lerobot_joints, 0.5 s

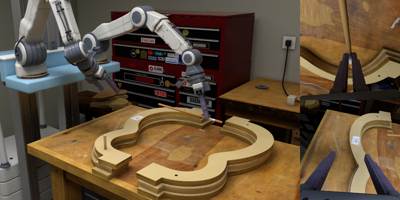R joints 5 25 130 58 54 30, 588 -46 1085, -7 70 -71, 99 12 2, 70. L joints 0 60 69 4 32 19, 916 181 978, 34 -3 -94, -35 92 -16, 7. Torso joints 823. Camera 1533 -992 1449, -59 75 -30, 79 61 0
{"right_j1.pos": 5.3, "right_j2.pos": 24.7, "right_j3.pos": 129.8, "right_j4.pos": 57.8, "right_j5.pos": 54.3, "right_j6.pos": 29.9, "right_grip.pos": 88, "left_j1.pos": 0.4, "left_j2.pos": 59.6, "left_j3.pos": 68.6, "left_j4.pos": 3.6, "left_j5.pos": 31.7, "left_j6.pos": 19.4, "left_grip.pos": 9, "t1.pos": 822.9}

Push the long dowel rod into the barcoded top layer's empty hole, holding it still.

{"right_j1.pos": -18.4, "right_j2.pos": 29.6, "right_j3.pos": 124.6, "right_j4.pos": 69.1, "right_j5.pos": 40.9, "right_j6.pos": 28.9, "right_grip.pos": 41, "left_j1.pos": 9.2, "left_j2.pos": 55.4, "left_j3.pos": 67.1, "left_j4.pos": 15.9, "left_j5.pos": 52.0, "left_j6.pos": 30.4, "left_grip.pos": 0, "t1.pos": 822.9}
